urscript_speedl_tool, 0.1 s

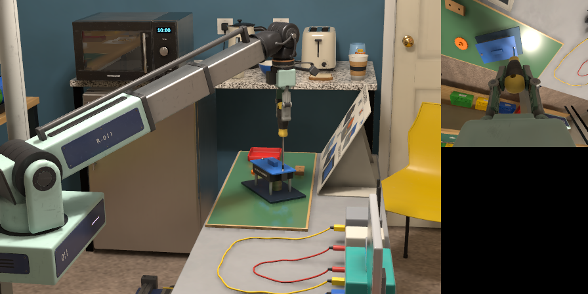R 171 512 2058, 1 100 -1, 26 -1 -97, 32. Base. Camera 779, -1 28 96, 100 2 0

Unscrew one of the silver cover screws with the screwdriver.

speedl(in_tool([0.003, -0.002, -0.012, -0.02, -0.03, 2.14]), a=5)
rq_move(255)
set_base([0.000, 0.000, 0.00])
